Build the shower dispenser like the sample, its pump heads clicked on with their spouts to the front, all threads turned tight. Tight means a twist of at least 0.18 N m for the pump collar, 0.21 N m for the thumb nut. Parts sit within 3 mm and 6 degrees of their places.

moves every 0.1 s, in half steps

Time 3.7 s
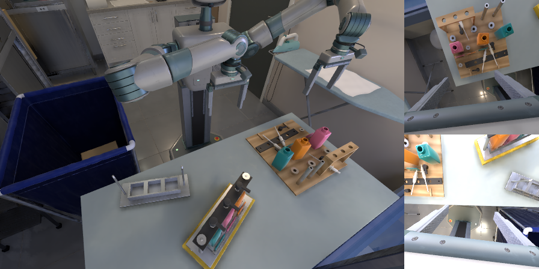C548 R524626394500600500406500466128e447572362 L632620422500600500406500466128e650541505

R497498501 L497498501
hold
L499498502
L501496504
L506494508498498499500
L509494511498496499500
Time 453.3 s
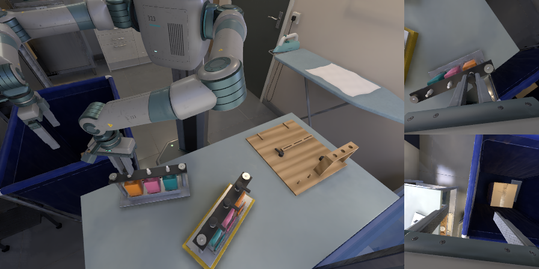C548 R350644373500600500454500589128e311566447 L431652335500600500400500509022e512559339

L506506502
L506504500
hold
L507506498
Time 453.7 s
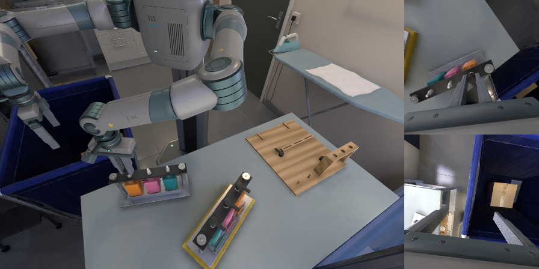C548 R350644373500600500454500589128e311566448 L431652335499600500400499509022e513559339

L505506497
L503506497
hold
L503504499
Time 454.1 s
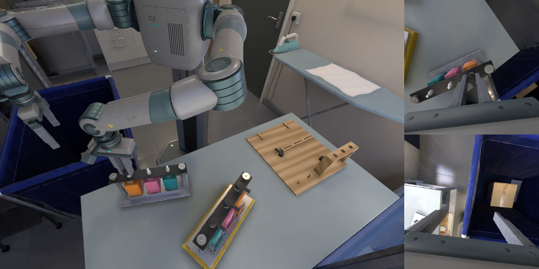C548 R350644373500600500454500589128e311566447 L431652335499600500400499509022e513559339

L500504500
hold
L499506504
L499506504
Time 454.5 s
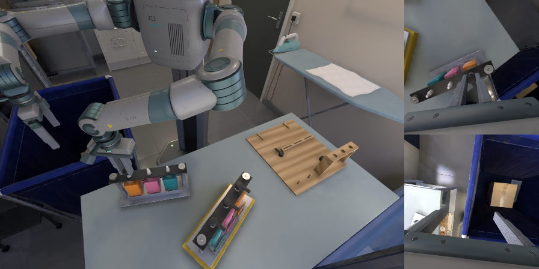C548 R350644373500600500454500589128e311566447 L430652335500600500400500509022e512559339

L498504506
hold
L501504504
L503504505
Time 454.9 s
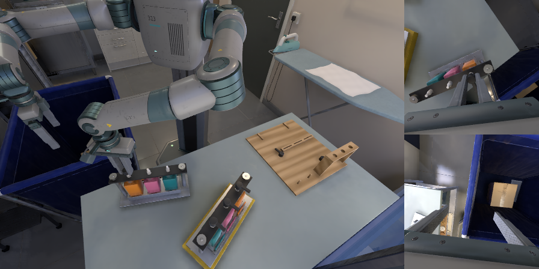C548 R350644373500600500454500589128e311566447 L430652335500600500400500509022e512559340

L504506508
L504504508
L506504506
L507504504
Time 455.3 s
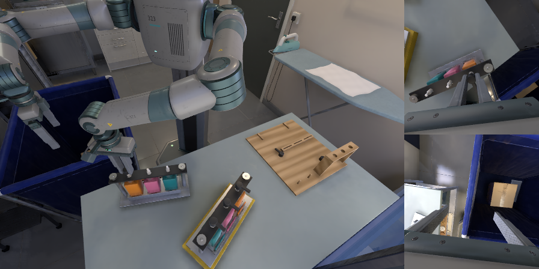C548 R350644373500600500454500589128e311566447 L430652336500600500400500509022e512559339

hold
L508504502
hold
L508506501
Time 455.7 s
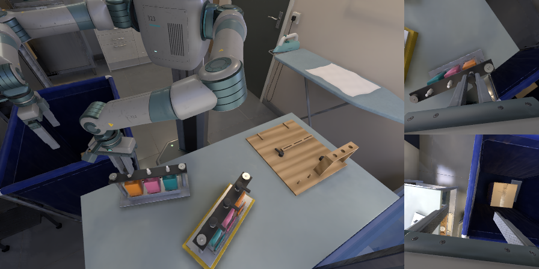C548 R350644373500600500454500589128e311566448 L431652336499600499400499509022e513559339

L508506501
L509504499
hold
L507506498
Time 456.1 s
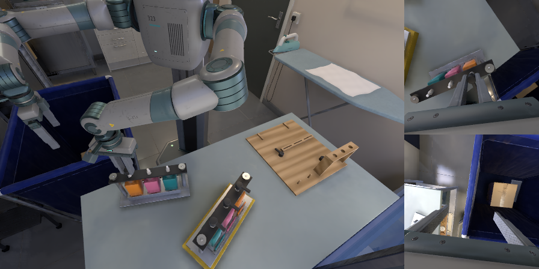C548 R350644373500600500454500589128e311566448 L431652335499600500400499509022e513559339

hold
L503506497
L503504497
L504504495
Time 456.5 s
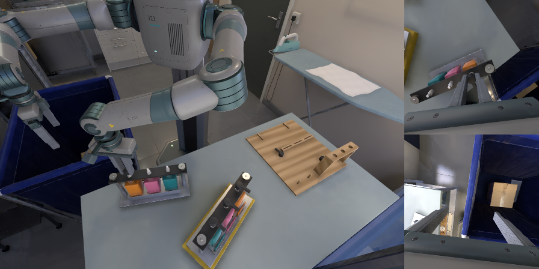C548 R350644373500600500454500589128e311566447 L431652335499600500400499510022e513559339

L504506495
L503506497
L501504498
hold
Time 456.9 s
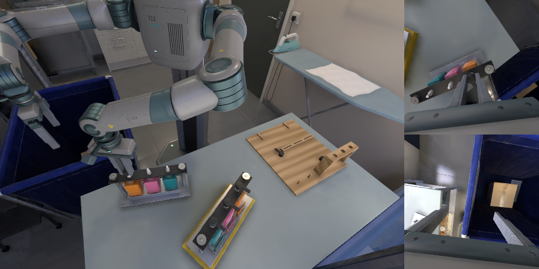C548 R350644373500600500454500589128e311566447 L431652335499600500400499509022e513560339

L501504498
L501506498
L499506497
L498504499
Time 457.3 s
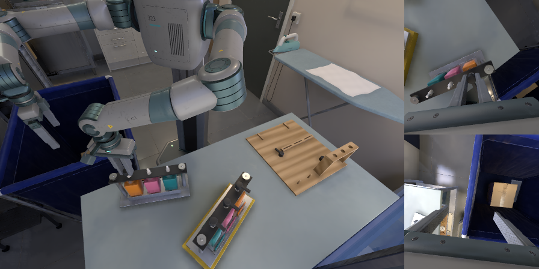C548 R350644373500600500454500589128e311566447 L431652334500600500400500509022e512560339

L497504501
L497504501
hold
L499504504
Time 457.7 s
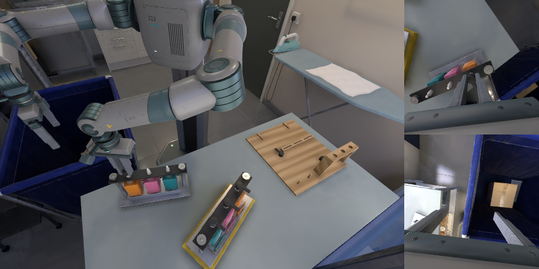C548 R350644373500600500454500589128e311566447 L430652334500600500400500509022e512560340

L500504506
L499504508
L499504508
hold
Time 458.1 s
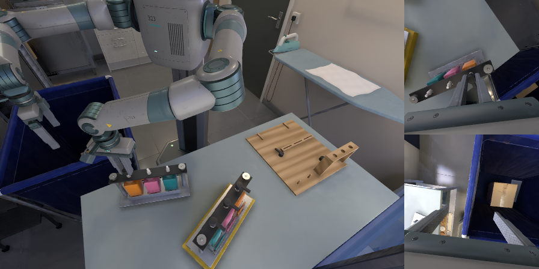C548 R350644373500600500454500589128e311566447 L430652335500600500400500509022e511560340

L500504506
L502504507
L503504509
L506504508
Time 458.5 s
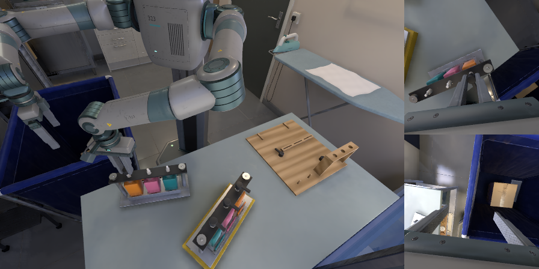C548 R350644373500600500454500589128e311566448 L430652336500600499400500509022e512560339

hold
L507504504
L509504505
L509504505
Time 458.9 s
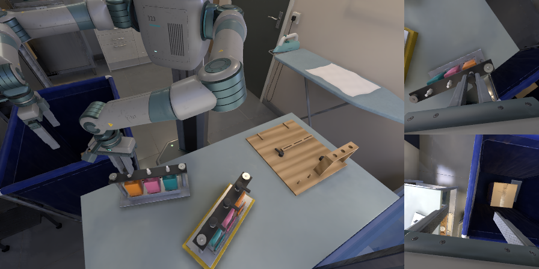C548 R350644373500600500454500589128e311566448 L431653336499600499400500509022e512560339

L508504502
L508504502
L508504501
L508506501
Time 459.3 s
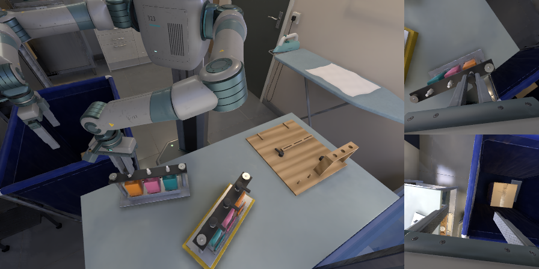C548 R350644373500600500454500589128e311566448 L431652336499600499400499509022e513560339

L509506499
L507504498
L505504497
L505504497
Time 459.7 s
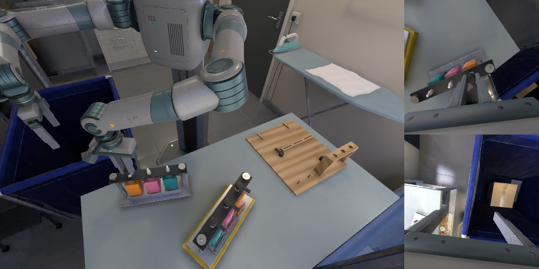C548 R350644373500600500454500589128e311566448 L431653335499600500400499509022e514560339

L505506497
L504506495
hold
L501504496
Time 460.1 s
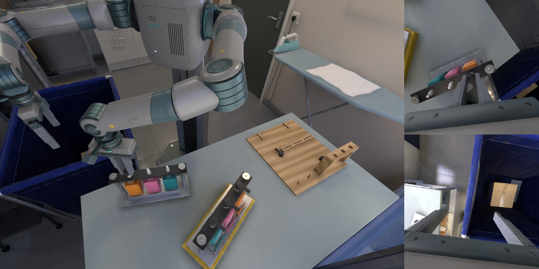C548 R350644373500600500454500589128e311566447 L431653335499600500400499510022e513560339

hold
L501506498
hold
L502504501
L499504502
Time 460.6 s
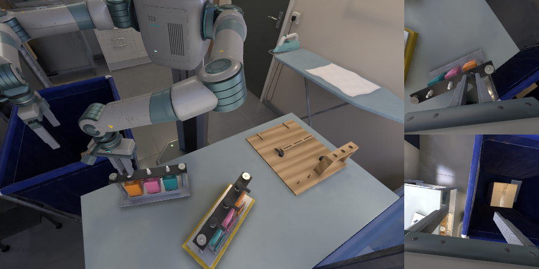C548 R350644373500600500454500589128e311566447 L431653334500600500400500509022e513560339

hold
L501504504
hold
L503504505
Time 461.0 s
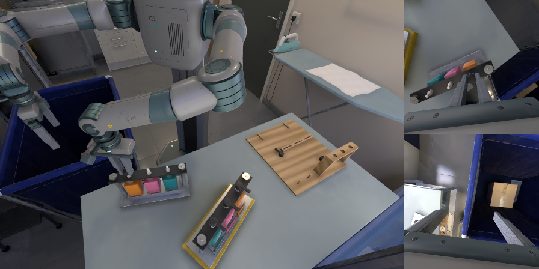C548 R350644373500600500454500589128e311566447 L430653335500600500400500509022e512560339

L505504504
L505504504500502500500
L504504501500504500500
hold
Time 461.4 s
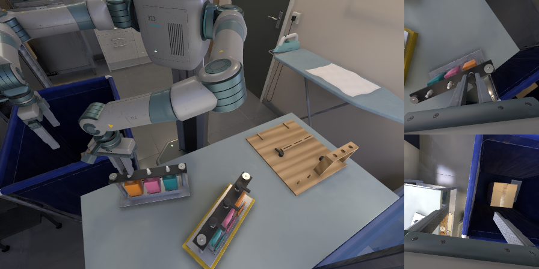C548 R350644373500600500454500589128e311566447 L431653335500600500401500510022e512560339

hold
L503506503
L503504503500500500500
hold
L504506501500496500500
L504504501500492500500
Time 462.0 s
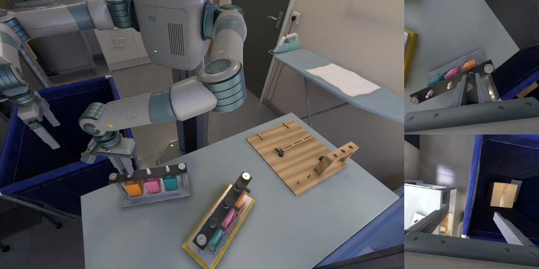C548 R350644373500600500454500589128e311566447 L431653335500600500401500511022e512560339

L503504503500492500500
L504504501500496500500
L504504501500502500500
L504506501500506500500
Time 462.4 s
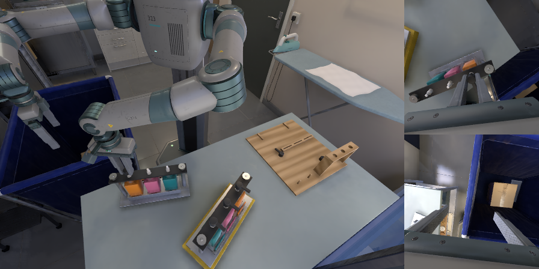C548 R350644373500600500454500589128e311566447 L431653335500600500400500508022e512560339

hold
L504504501500498500500
L504504501500494500500
L502504501
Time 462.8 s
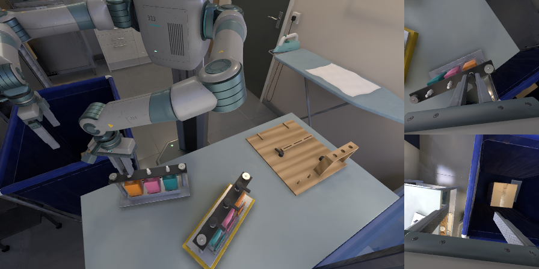C548 R350644373500600500454500589128e311566447 L431653335500600500400500509022e513560339

L502504501500502500500
L504506501500506500500
L503506503
L501504503500500500500
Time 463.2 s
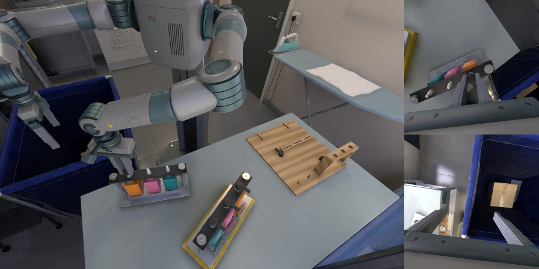C548 R350644373500600500454500589128e311566447 L431653335500600500400500510022e512560339

L503504503500494500500
hold
L503506505500498500500
L503504503500506500500
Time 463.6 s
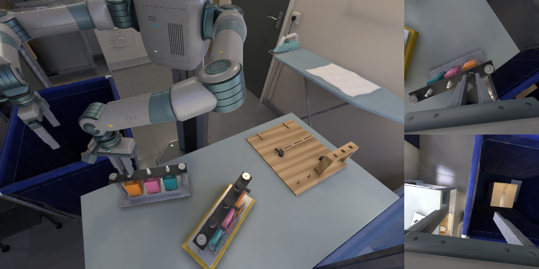C548 R350644373500600500454500589128e311566447 L431653335500600499400500508022e512560339

L505504504
L505506504502502501500
L506504502502496501500
L506504502502494501500
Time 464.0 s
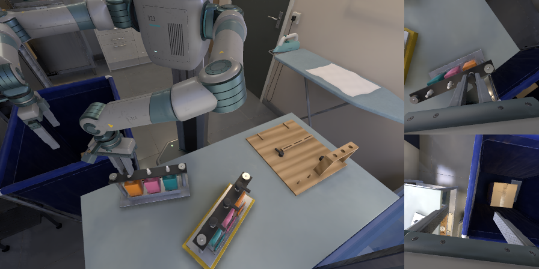C548 R350644373500600500454500589128e311566447 L431653335500600500400500509022e513561339

L506506502500498500500
L504506501500504500500
L504506499501506498500
L504504499501504498500
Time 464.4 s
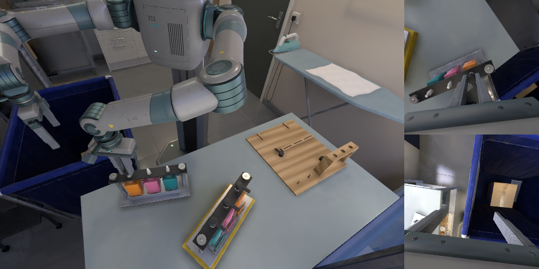C548 R350644373500600500454500589128e311566448 L431653335499600500400499509022e513561339

L504506501501496498500
L502506501500492500500
L502506501500494500500
L501504503500502500500
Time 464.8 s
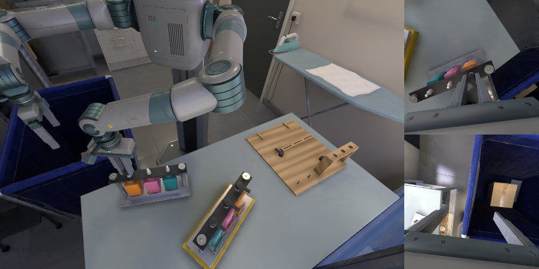C548 R350644373500600500454500589128e311566447 L431653335500600500400500508022e512561339

L501506503500508500500
L503506505500506500500
L503506505500500500500
L502504507500494500500
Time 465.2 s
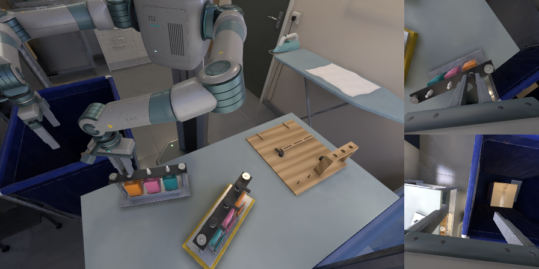C548 R350644373500600500454500589128e311566447 L431653335500600500400500510022e512561339

hold
L504506506500500500500
L504506506500506500500
hold
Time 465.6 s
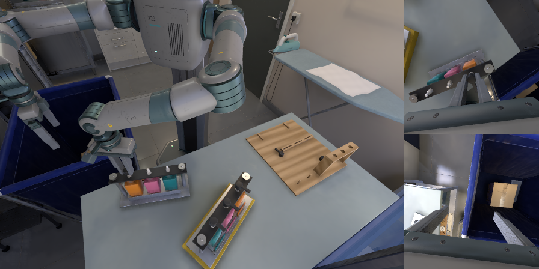C548 R350644373500600500454500589128e311566447 L431653335500600499400500508022e512561339

L505504504502502501500
L508504502502494501500
L508506501
L506506500500498500500
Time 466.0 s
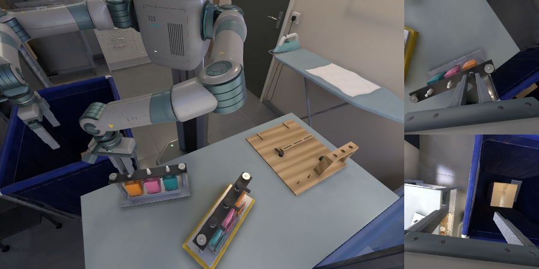C548 R350644373500600500454500589128e311566448 L431653335500600500400500508022e513561339

L504506499500504500500
L504506499500506500500
L506506500500502500500
L505506497500496500500
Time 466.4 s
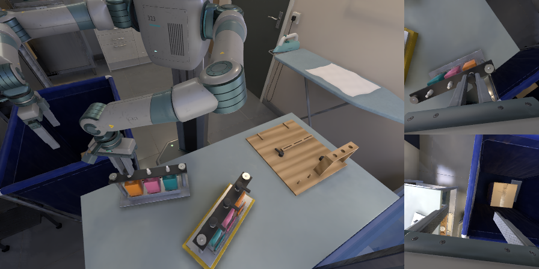C548 R350644373500600500454500589128e311566448 L431653335500600500400500510022e513561339

L503506497500494500500
L503506499501496498500
L503506499501504498500
L502506501500506500500
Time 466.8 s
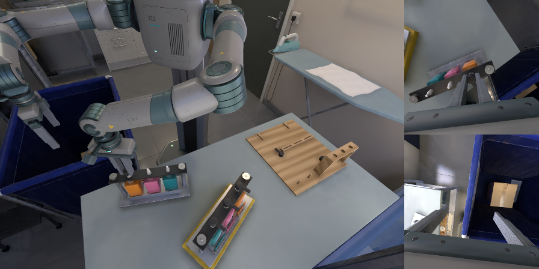C548 R350644373500600500454500589128e311566447 L431653335500600500400500508022e513561339

L500504500
L499506502500498500500
L499506504500494500500
L499506504
